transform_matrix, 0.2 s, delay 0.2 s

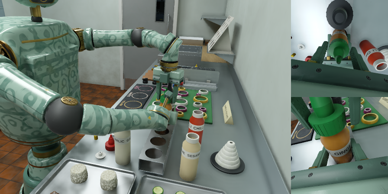R 541 96 966, -1 92 -40, 100 0 -1, 52. L 542 95 1043, 0 0 -100, 97 -23 0, 57. Base. Camera 659 -699 1387, -23 89 -39, 97 26 2
right matrix: 0.010 1.000 -0.010 0.541 0.403 0.005 0.915 0.096 0.915 -0.013 -0.403 0.966; gripper: 0.052
left matrix: 0.228 0.974 -0.003 0.542 0.974 -0.228 -0.003 0.095 -0.004 -0.002 -1.000 1.043; gripper: 0.057
base: 0.000 0.000 0.000

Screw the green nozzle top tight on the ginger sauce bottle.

right matrix: 0.009 1.000 -0.010 0.541 0.403 0.005 0.915 0.096 0.915 -0.012 -0.403 0.966; gripper: 0.046
left matrix: -0.595 0.803 0.001 0.542 0.803 0.595 -0.003 0.095 -0.003 -0.002 -1.000 1.043
